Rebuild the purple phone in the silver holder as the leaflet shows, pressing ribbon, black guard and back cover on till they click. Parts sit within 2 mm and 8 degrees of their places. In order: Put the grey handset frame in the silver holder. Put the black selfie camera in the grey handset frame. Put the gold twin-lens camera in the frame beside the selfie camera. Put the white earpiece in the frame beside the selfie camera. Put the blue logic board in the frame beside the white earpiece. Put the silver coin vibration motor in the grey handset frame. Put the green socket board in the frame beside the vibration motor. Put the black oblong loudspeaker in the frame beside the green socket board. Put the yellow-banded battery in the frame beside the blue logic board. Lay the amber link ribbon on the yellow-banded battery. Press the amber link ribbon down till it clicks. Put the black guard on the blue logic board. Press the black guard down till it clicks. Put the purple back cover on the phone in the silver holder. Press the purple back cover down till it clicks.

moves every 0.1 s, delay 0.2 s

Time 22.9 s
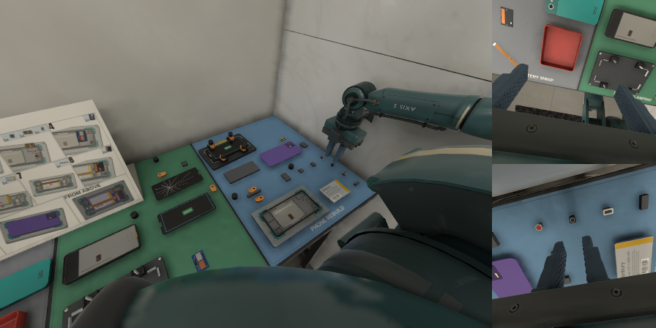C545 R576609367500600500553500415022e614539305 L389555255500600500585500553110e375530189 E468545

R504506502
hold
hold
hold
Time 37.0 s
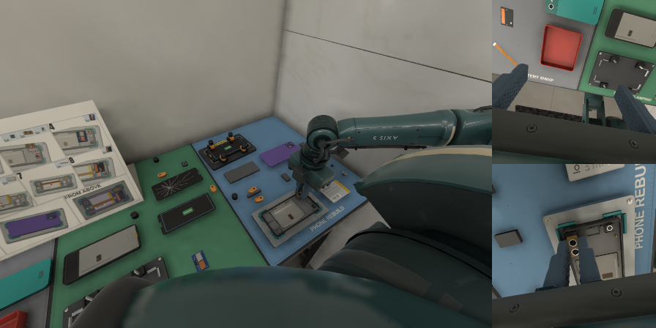C545 R543614334500600500552500415012e611540309 L389555255500600500585500553110e375530189 E468545

R500502500
hold
hold
R500500500500500500510
R500500500500500500508
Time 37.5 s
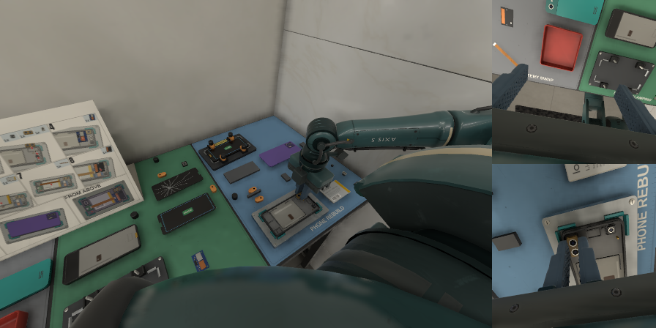C545 R543615334500600500552500414012e611540310 L389555255500600500585500553110e375530189 E468545

hold
hold
hold
hold
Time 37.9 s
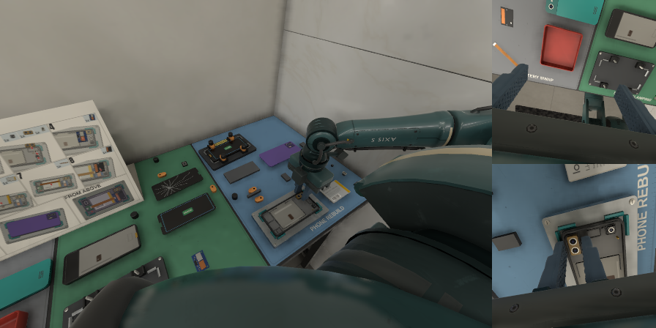C545 R543615334500600500552500414020e611540310 L389555255500600500585500553110e375530189 E468545

R503493502
R508487505500500500507
R519489511
R530494517e513498479 Le500499500
R538498522e513498477
